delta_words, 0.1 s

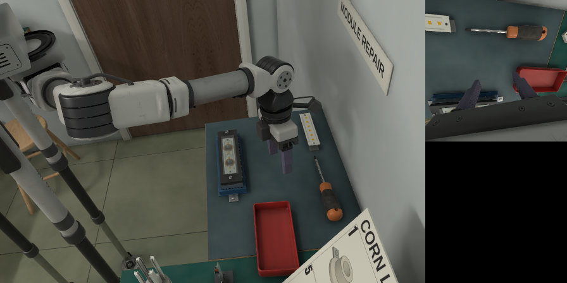R 55 670 594, 1 99 -15, 30 -14 -94, 69. Camera 759, -11 70 71, 99 16 0

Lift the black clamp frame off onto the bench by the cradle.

R left 24 up 4 away 25 tipnear 5 cw 20 tipright 4
